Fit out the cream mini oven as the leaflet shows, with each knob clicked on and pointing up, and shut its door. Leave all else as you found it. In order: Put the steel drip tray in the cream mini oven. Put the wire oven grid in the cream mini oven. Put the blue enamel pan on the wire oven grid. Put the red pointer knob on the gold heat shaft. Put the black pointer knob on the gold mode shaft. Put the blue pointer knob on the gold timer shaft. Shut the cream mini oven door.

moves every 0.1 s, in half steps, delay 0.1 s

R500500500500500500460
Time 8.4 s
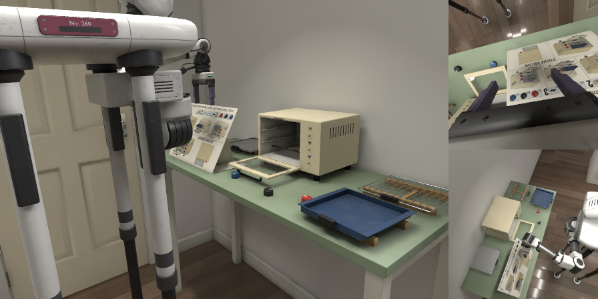C515 R479536584499600500442500582110e404506543

R512500493500508500460
R531502482499522502460
R557502466499538502500
R579504452498552503460e547498537
R594504443499564504500e563494543
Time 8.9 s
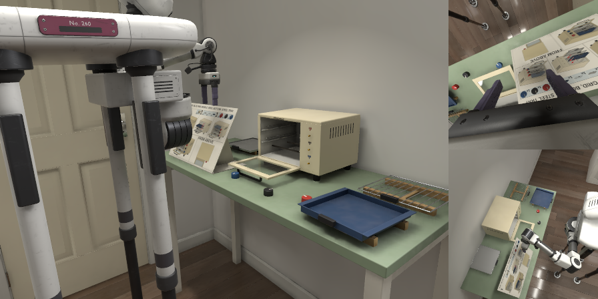C515 R490536577498600500465500593077e410506548

R603504437499572504500e577494547
R608504433499576504500e587498550
R608504433499576504500e596500548
R606504432501578503500e605500542
R606504432502578504500e609500535
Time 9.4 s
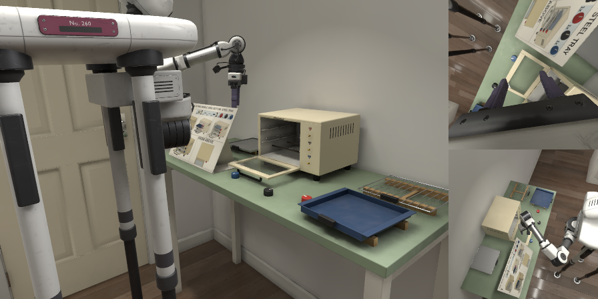C515 R517537560494600502532500595066e434505560

R605506431502578504500e615500527
R606504429502578504500e617500519
R605504431503580502500e620504511
R605504431504580501500e620504502
R598506434504576501500e610506495
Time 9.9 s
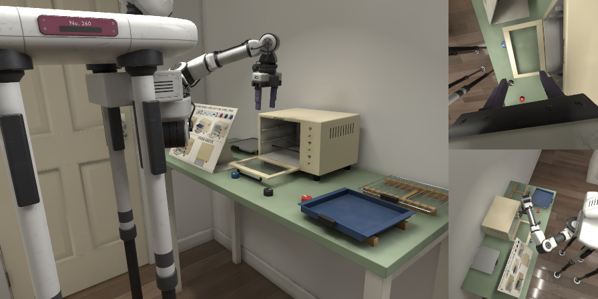C515 R545538541494599510587500550066e466506564

R589504440504570501500e599506490
R570504451503556499500e578506488
R551502464503540499500
R530500481501522498500
R513500492501510498500
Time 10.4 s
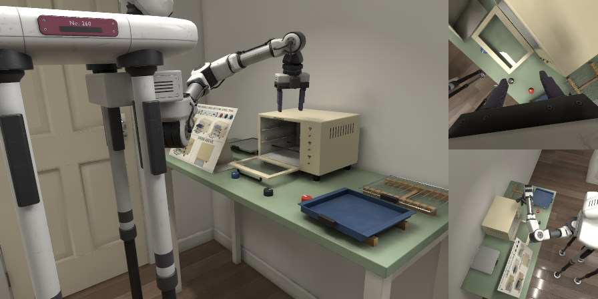C515 R561539529499599514600500507066e484507561

hold
hold
hold
B500501500
B501503500
B501506500
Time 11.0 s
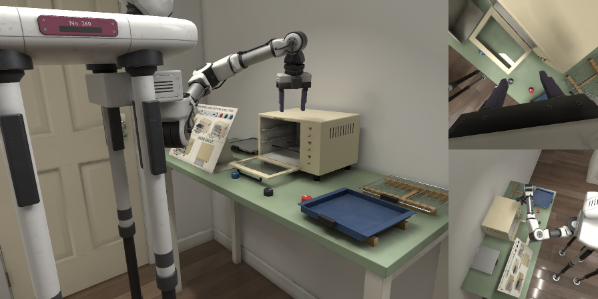C515 R561539529500599515600499506066e484507561

B501509500
R499500502 B502513500
B503516500
B503519499
B503522499
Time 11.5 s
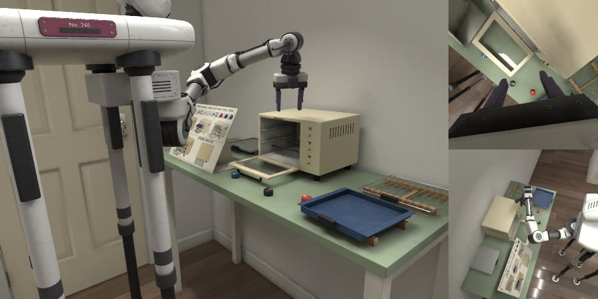C515 R558539535500599515600499506066e481507568

B504525500
B505527500
B505530500
B505532499
B506534499
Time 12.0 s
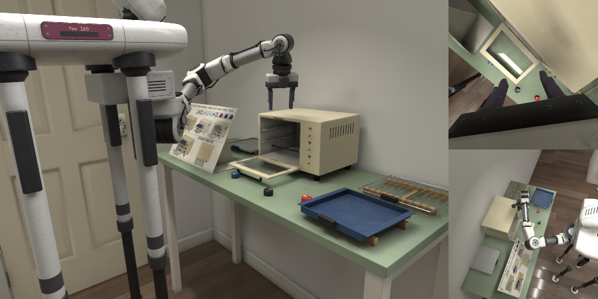C515 R552539548500599515600500506066e475507581

B506536499
B506539500
B507541500
B507542499
B507543499
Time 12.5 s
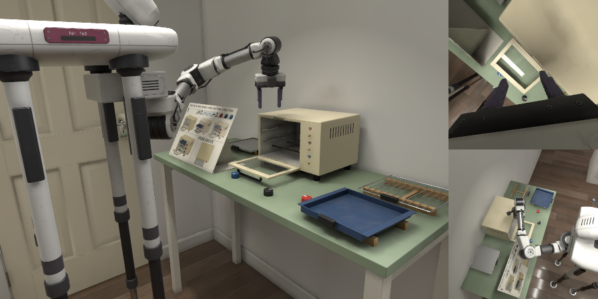C515 R543539566500599514600499505066e466507600

B507544499
B508546499
B508547499
B508547500
B507547500
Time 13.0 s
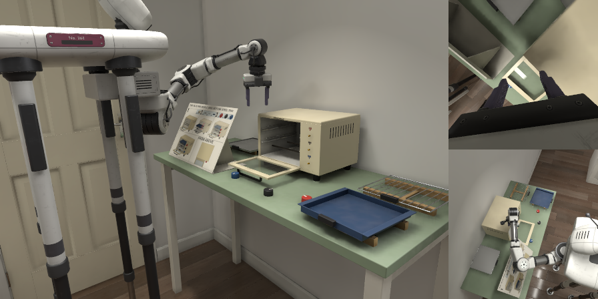C515 R533539587500599514600499505066e456507621

B507547499
B508547499
B508546499
B508546499
B507545499
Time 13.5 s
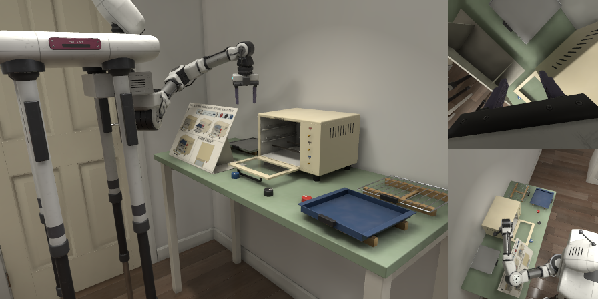C515 R523539609500599514600499505066e445507643

B507544500
B507543500
B507542499
B507540499
B506538499
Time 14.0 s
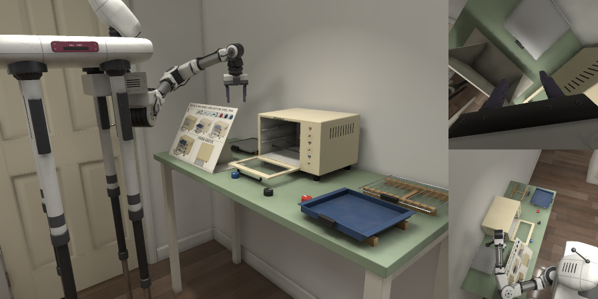C515 R513539629500599514600499505066e436507664

B506536500
B506534499
B505532499
B505529499
B504527500
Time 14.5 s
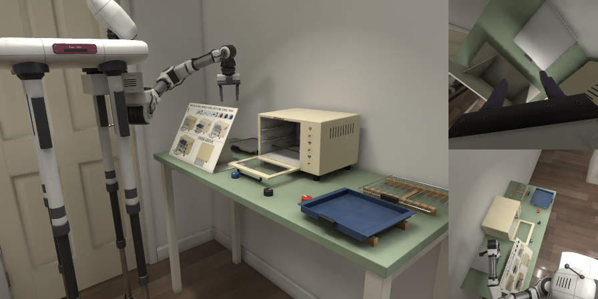C515 R505539645500599514600499504066e428507679

B504524500
B503521500
B503518500
B503515500
B502512500
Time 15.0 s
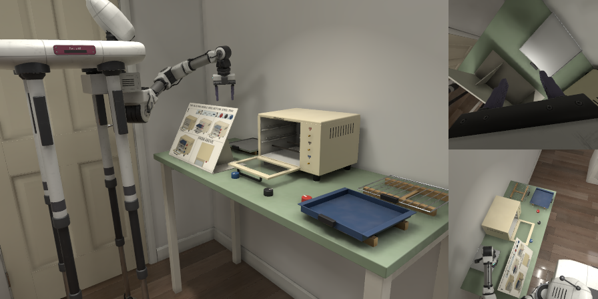C515 R500539656500599514600499504066e424507689

B501509500
B501506500
hold
hold
hold
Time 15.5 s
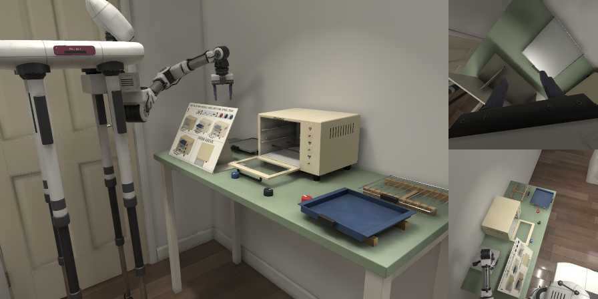C515 R499539659500599514600499504066e422507692

hold
hold
hold
hold
R505522492500514500500
R511548483503532499500
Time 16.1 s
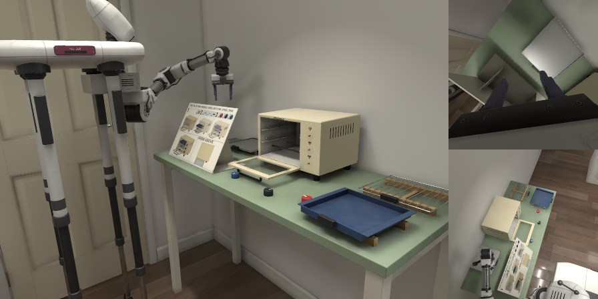C515 R499539659500599515600499504066e423508692

R518578476504550501500e516544513
R523598469504562501500e520554513
R527612463504572498500e522566514
R529616459505578496500e524572511
R526610460505574496500e518568509
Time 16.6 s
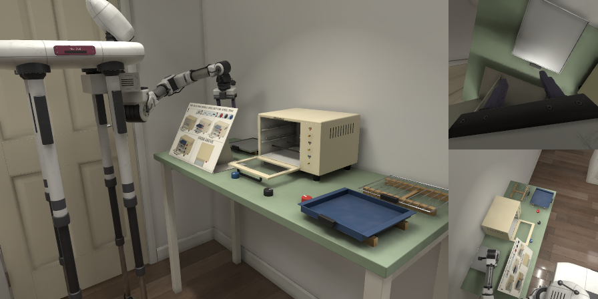C515 R504563651509598516588500453066e428523695

R521598464504564498500e516558505
R518574473502548497500e509544504
R512550482501534498500
R507526490499518497500
hold
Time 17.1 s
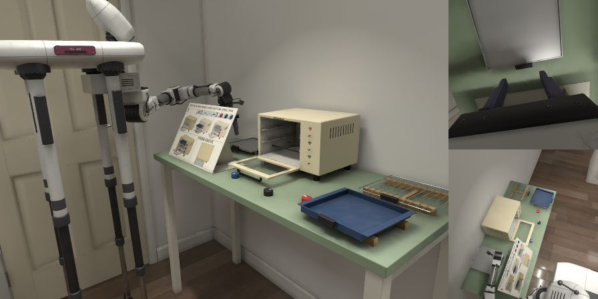C515 R509583644517598513557500418066e431534696

R500500500500500500500
hold
hold
Re494466498
Re490434493
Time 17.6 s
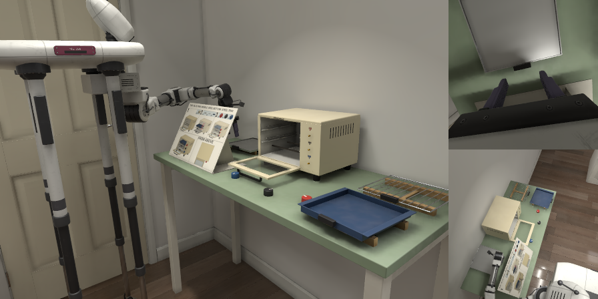C515 R509584643517598512557500418066e431531696

Re489418488
Re489420483
Re490422479
Re493424474
R502498501e493426471
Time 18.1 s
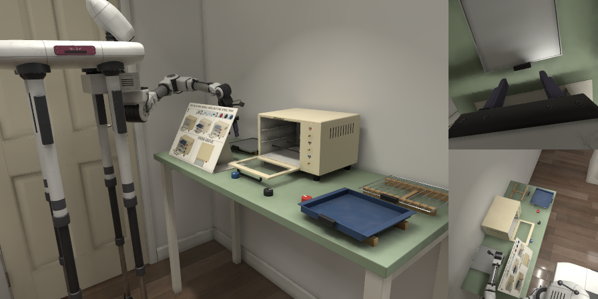C515 R509584643517598512557500418066e428511691

Re495428468
Re495440471
R500498500
hold
hold
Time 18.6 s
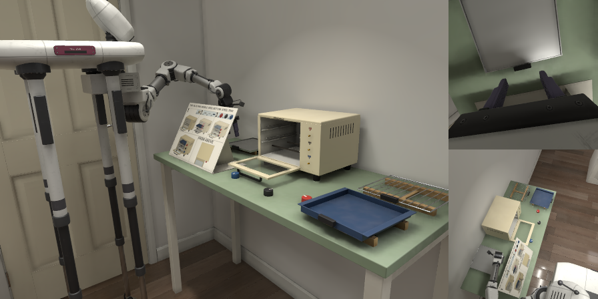C515 R509583643517598512557500418066e428499685

R499522502e504524512
R499546504e510552525
R501568506e516580534
R506576506500500500492e517592533
R506568506e515574522
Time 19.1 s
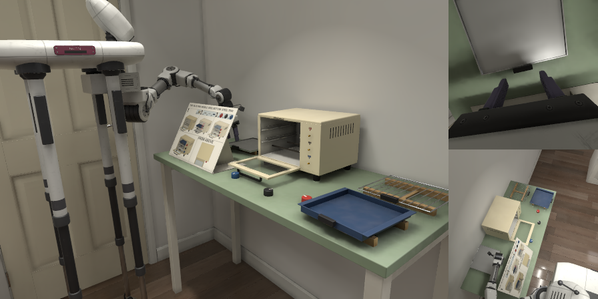C515 R509594644517598512557500418066e431514691

R507554507
R511538509
R515528510
R510516507
hold
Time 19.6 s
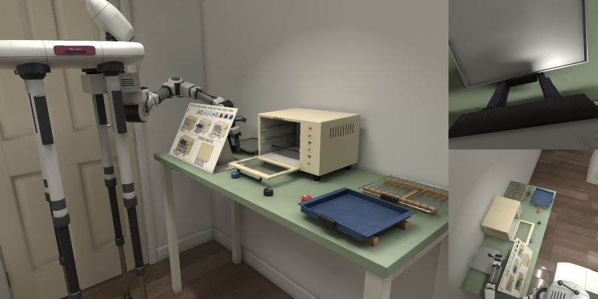C515 R512605646517598512557500418058e434522693

hold
R500498500500500500460
R500500500500500500460
R500500500500500500460
hold
R500500500500500500490
